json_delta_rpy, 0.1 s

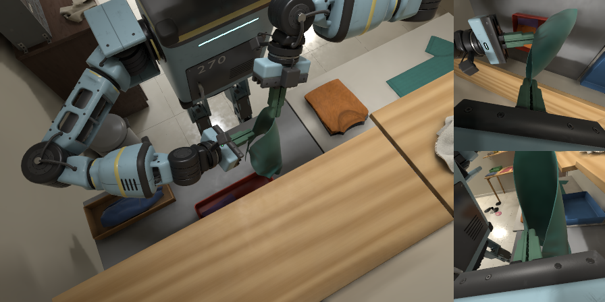R 332 -64 352, -15 90 -41, 99 16 0, 2. L 359 -12 472, 42 -34 -84, 15 94 -30, 2. Base. Camera 610 -234 1045, -35 13 -93, 47 88 -6

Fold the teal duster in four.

{"right": {"grip": 0.03}, "left": {"grip": 0.03}}
